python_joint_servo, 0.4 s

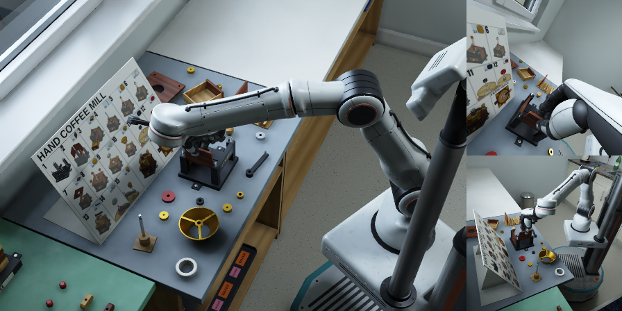R joints -52 25 80 -77 117 81, 517 336 143, 6 -9 -99, 43 -90 10, 2, tips 22 55 177, 34 78 178, 9 79 177, -15 61 79, -31 59 72. Torso joints 346. Base. Camera -440 980 1389, 52 -42 -74, -63 -78 -1
arm.servo_j([-0.908, 0.441, 1.396, -1.348, 2.037, 1.420])
arm.gripper.move(0.002)
arm.move_thumb(0.022, 0.055, 0.177)
arm.move_index(0.034, 0.078, 0.178)
arm.move_middle(0.009, 0.079, 0.177)
arm.move_ring(-0.015, 0.061, 0.079)
arm.move_little(-0.031, 0.059, 0.072)
torso.move(0.346)
base.move(0.000, 0.000, 0.000)

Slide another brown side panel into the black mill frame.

arm.servo_j([-0.890, 0.425, 1.411, -1.300, 1.997, 1.431])
arm.gripper.move(0.000)
arm.move_thumb(0.024, 0.069, 0.173)
arm.move_index(0.033, 0.071, 0.176)
arm.move_middle(0.009, 0.074, 0.175)
arm.move_ring(-0.014, 0.060, 0.079)
